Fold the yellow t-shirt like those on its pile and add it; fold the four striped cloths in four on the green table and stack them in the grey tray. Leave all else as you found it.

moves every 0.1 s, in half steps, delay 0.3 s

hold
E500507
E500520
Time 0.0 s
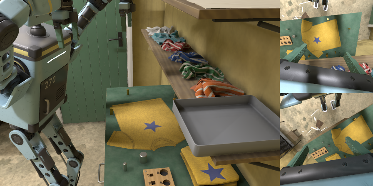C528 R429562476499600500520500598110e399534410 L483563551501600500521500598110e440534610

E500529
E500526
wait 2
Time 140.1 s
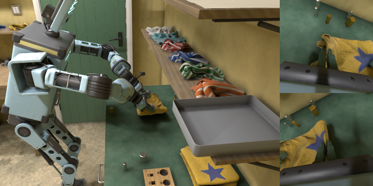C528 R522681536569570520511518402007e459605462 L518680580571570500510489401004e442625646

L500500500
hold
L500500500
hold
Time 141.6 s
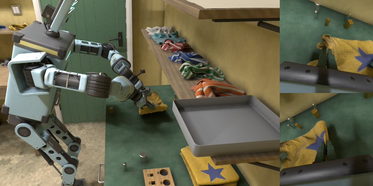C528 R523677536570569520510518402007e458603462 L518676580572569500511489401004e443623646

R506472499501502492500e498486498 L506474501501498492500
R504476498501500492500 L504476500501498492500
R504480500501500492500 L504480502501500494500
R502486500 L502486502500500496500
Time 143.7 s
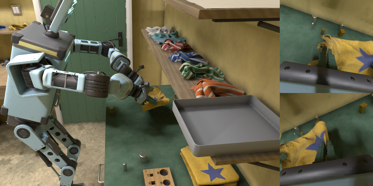C528 R525666532577561519511517402007e458600456 L521666576579562502511490401004e444619643

B500475501
B500473501
B500471500
B500469500
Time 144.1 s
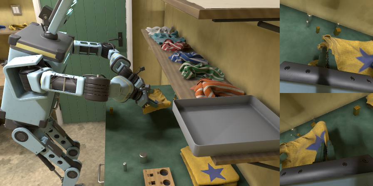C528 R526666523577561519511517402007e459600447 L521666568579562502511490401004e444619635

B500468501
B500466501
B500465501
B500464501
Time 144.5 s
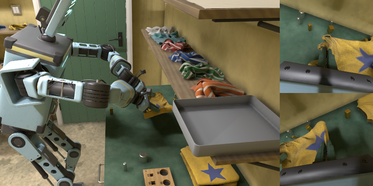C528 R528666511577561519511517402007e461600435 L523666556579562502511490401004e446619622

B500463501
B500462500
B500461500
B500461501
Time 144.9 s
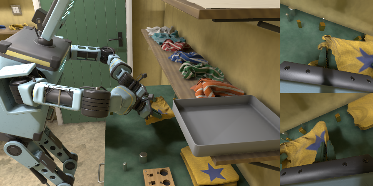C528 R530666496577561520511518402007e463600420 L524666541579562503512490401004e447619607

B500461501
B500461501
B500461501
B500461501
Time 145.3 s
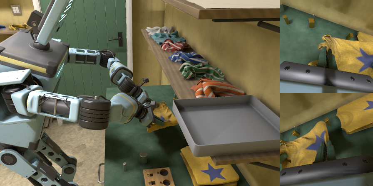C528 R532666479577561520511518402007e465600403 L526666524579562503512490401004e449619590

B500462501
B500463501
B500464500
B500465500
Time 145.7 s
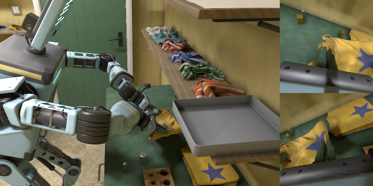C528 R534666463577561520512518402007e467600386 L528666507579562503512490401004e451619573

B500466501
B500468501
B500470501
B500472500
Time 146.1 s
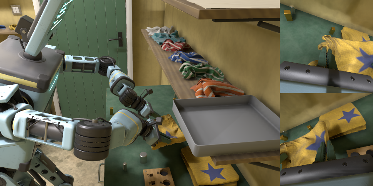C528 R536666447577561520512518402007e469600370 L530666492579562503512490401004e452619558

B500474500
B500476501
B500478501
B500481500
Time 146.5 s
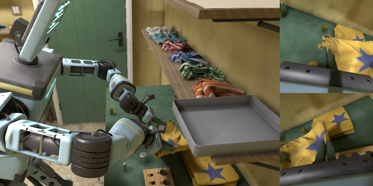C528 R537666434577561520512518402007e471600357 L532666479579562503512490401004e454619544

B500484500
B500486500
B500488500
B500491500
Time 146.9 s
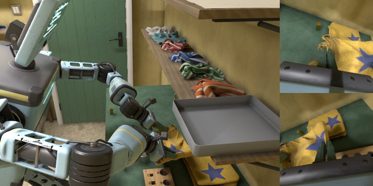C528 R539666424577561521512518402007e472600348 L533666469579562504512490401004e455619535

B500494501
hold
hold
hold
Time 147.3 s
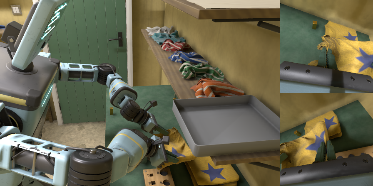C528 R539666419577561521512518402007e473600342 L534666464579562504513490401004e456619529

hold
hold
R504502497 L504502497
R509502493 L509502495
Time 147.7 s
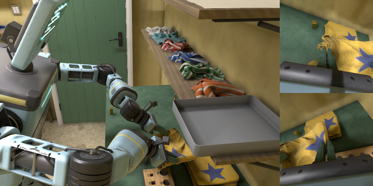C528 R539666419577561521512518402007e473600342 L534666464579562504513490401004e456619529

R513504490 L515504490
R518506488500502500500 L520504488500502500500
R520508486 L522506487
R520506486 L522506487
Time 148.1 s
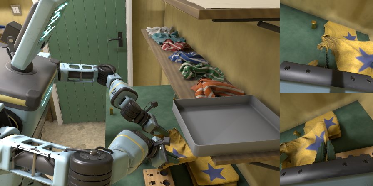C528 R540666418577561521512517402007e473600342 L535667463579562504513490401004e456619528

R518506486 L520506488
R518506486500502500500 L520504488500502498500
R515506490 L517504490
R511504493 L511504493
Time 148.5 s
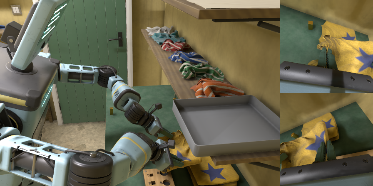C528 R544668416577561520511517402007e473602341 L539668460579562503512490401004e457620524

R504502497 L505502495
hold
hold
hold
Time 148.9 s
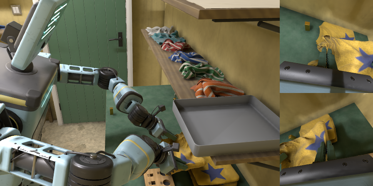C528 R548669413577561519511518402007e473603341 L543669458579561502511490401004e458621520

B502500500
B512500499
R502500500 B528500497
B541499496
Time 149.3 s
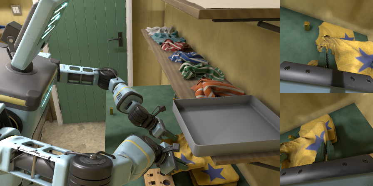C528 R548669413577561519511518402007e473603341 L543669458579561502511490401004e458621520

B547499496
L506504501 B545499496
B534499497
B517499498
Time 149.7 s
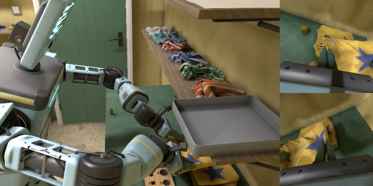C528 R557668413577560519510517402007e482603341 L553668458579561502510490401004e469621521

hold
hold
hold
hold
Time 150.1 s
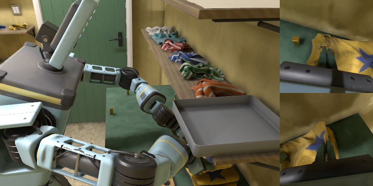C528 R574670413577561518509518402007e497603342 L570670458579561501509490401004e485621521

hold
hold
hold
hold
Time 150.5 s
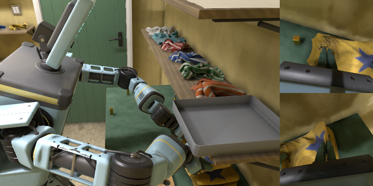C528 R572669413577561518509517402007e496603342 L568669457579561501509490401004e484621521

hold
hold
hold
R502504502 L502504502
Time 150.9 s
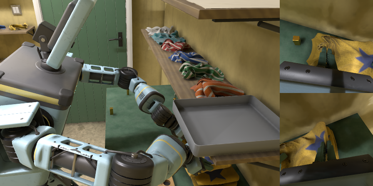C528 R572669413577561518509518402007e496603342 L568669457579561501509490401004e485621521

R508508505500500502500 L506508505500500502500
R511512507 L509514505
R513516508500498502500 L511516507500500504500
R515520506500498504500 L511518507
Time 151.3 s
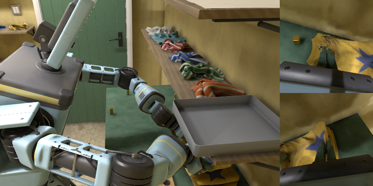C528 R573669413577561518509517402007e496603342 L569669458579561501509490401004e485621521

R515518506500498504500 L513518508500498502500
R513518508500498504500 L513520506500498504500
R513520506 L513518506498500504500
R515520506500498502500 L513518506500500504500
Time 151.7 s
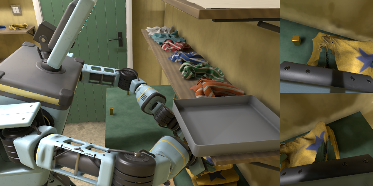C528 R576673414576563518509517402007e498604345 L571673459578563501509490401004e485622520

R513520506500498504500 L513520506500500504500
R514520504500500504500 L514520504500500504500
R514520504500500504495e506500521 L512520503500500504500
R514520504500498504500 L514520504500500504500
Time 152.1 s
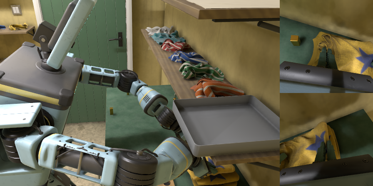C528 R579677416574564519510517402007e499607348 L574677460576565501510490401004e485624518

R516518504500498504500 L513520506500500504500
R514522502499500506500 L514522504500500504500
R514520502 L514520502500500504500
R510518501500500504500 L510518501500500504500
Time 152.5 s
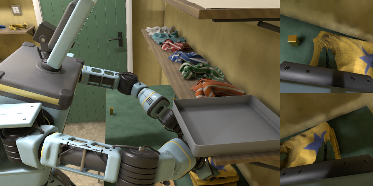C528 R582681416572567520511518402004e500608353 L577681461574568501511490401004e485626515

R508514501 L508514501
R504512500 L506514503500500502500
hold
L504512502500500502500
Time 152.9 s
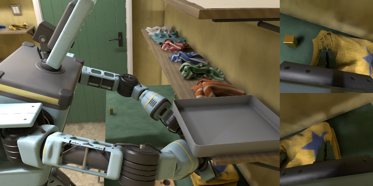C528 R585685417570569520511518402005e501609357 L580685461572569500511490401004e485627511

hold
hold
hold
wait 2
R502506500 L504508502
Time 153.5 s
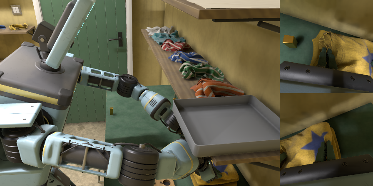C528 R585685417569569520510518402005e501610357 L580685461572570500510489401004e485627511

R502504500 L502504502
R502500500 L502502502
R500498498 L502498502
hold
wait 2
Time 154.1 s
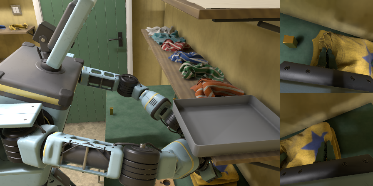C528 R585685417569569520510518402004e501609357 L580685461571570500510489401004e485627511

hold
R502502500500500500520 L500502500500500500520
hold
hold
hold
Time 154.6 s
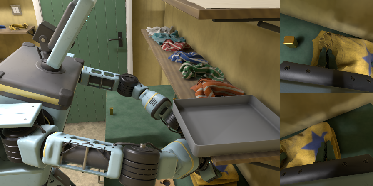C528 R585685417569570520510518402007e501609357 L580684462571570500511489401004e485627512

hold
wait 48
R500500496 L499500508
R501500490 L498500516
R502500482 L497500524
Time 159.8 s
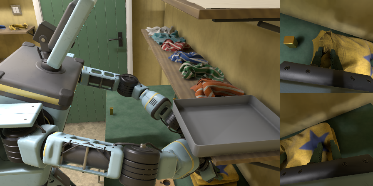C528 R585685417569570520510518402024e501609357 L580685462571570500511489401024e485627512

R503498476 L497500528
R499492470 L494494536e496488534
R495486469 L488486535
R485476472 L481476528
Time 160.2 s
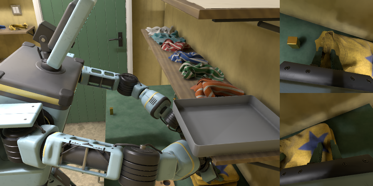C528 R585685415569570520511518402025e501609355 L579684465571570500510489401024e485627515

R476470479500500500503e491468469 L472470515500500500503
R470470485e489470469 L467468506
R463474488 L464474502500500502504
R461476490 L462476500
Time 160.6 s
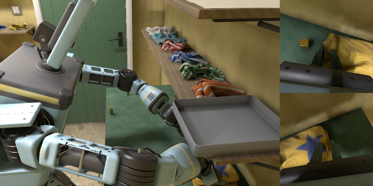C528 R584682409569570520510518402024e499606349 L577682472571570500511489401024e483624523

R461478492500500502503 L458478497500500500506
R459482491 L458482499
R459482489 L458484501
R457484489e483486470 L458484501
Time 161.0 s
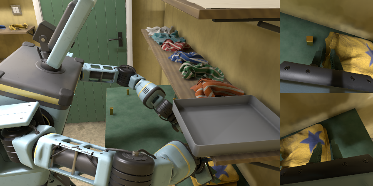C528 R576675406569569520510518402028e496601341 L569675472571570500510489401024e481621531

R457484489500500500503e485484474 L456484501500500500503
R457484489 L456484501e491488523
R457486489 L456486501e492486519
R459486489 L457486503
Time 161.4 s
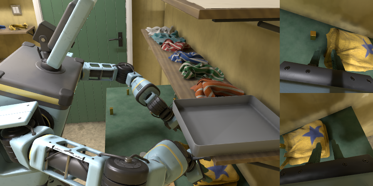C528 R567671403569570520510518402031e492599334 L559671472571570500510489401030e479620537

R457490489500500500503 L455488503500500502504
R457490491 L455490503
R457488491 L456490501
R455490489e482494478 L455492503
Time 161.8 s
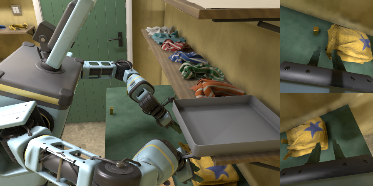C528 R557668401569570520510518402034e488596328 L549668473572570500510489401033e477617542

R457492489500500500503e484492482 L455492503
R463494492 L461492504
R468494494 L468494500500500500503
R476500495 L476500501
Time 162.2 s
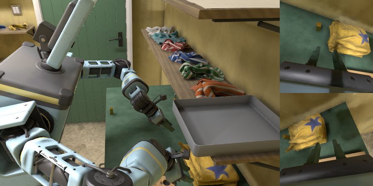C528 R547666399569570520510518402037e484596322 L539666473571570500510489401037e474617546

R484500496 L484500502
R492500497 L492500501e500494502
hold
hold
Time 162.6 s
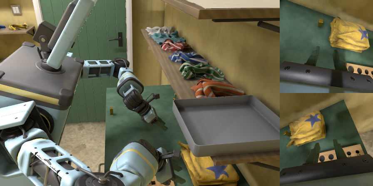C528 R540665397569569520510517402040e481596319 L532664474571570500510489401040e473617548

L500500500
hold
hold
R501502510
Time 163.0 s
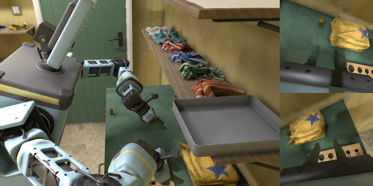C528 R539665397569570520510517402040e480596318 L531664474571570500510489401040e473617548

R504502521498500496503
R509504531497500492500
R512506540497500492500e534506542
R517508550495502489500e542506555
R522510557496502485500e543516563
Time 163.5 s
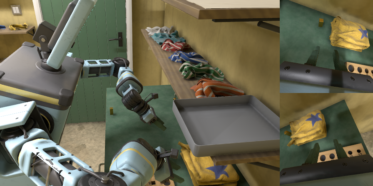C528 R540665400571568519511516402043e482597320 L531664474571570500510489401040e473617548

R525510561496500483500e541522567
R528508559494500483504e537522566
R532508556494502483500e533522568
R536506554494502483503e529516570
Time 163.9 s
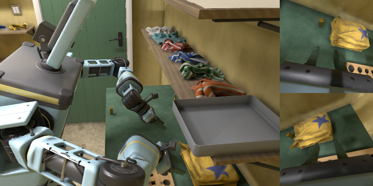C528 R544667411577562516511512401043e491599331 L531664474571570500510489401040e473617548

R541510551494502483500e529494584
R545510547494502483500e527468598
R550506542494500481500e519458601
R555506534494500483500e512470596
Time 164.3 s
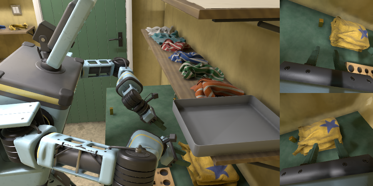C528 R552669424584553513511506401048e498603347 L531664474571570500510489401040e473616548

R559504527495502489500e505488565
R562506523498500496503e504510541
R564504519e501514528
R563508517500500502500e501518526
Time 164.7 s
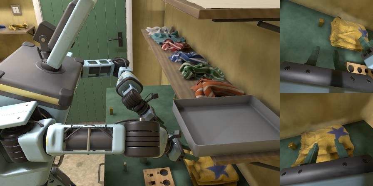C528 R563670433590541510511500401048e503597368 L531664474571570500510489401040e473616548

R563504517e501520526
R559508515e501524528
R549512513e499526528
R535520512e497528526
